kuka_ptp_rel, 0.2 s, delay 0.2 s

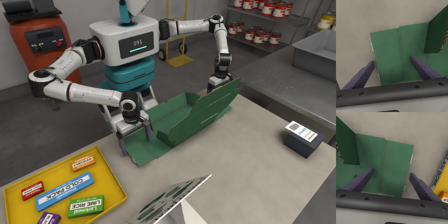R joints 96 50 -105 102 -87 78 52, 460 -244 26, -1 3 -100, -1 -100 -3, 115. L joints 103 53 -116 99 -83 73 43, 470 285 26, 0 -3 -100, -1 -100 3, 115. Torso joints 283. Base. Camera 998 -524 734, -58 49 -65, 64 76 1

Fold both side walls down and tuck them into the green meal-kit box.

R: PTP_REL {A1 -0.33, A2 -1.01, A3 0.06, A4 -0.05, A5 -0.16, A6 -0.21, A7 1.00}
R: GRIP(115.7)
L: PTP_REL {A1 -0.30, A2 -1.31, A3 0.05, A4 0.27, A5 -0.54, A6 -0.17, A7 1.18}
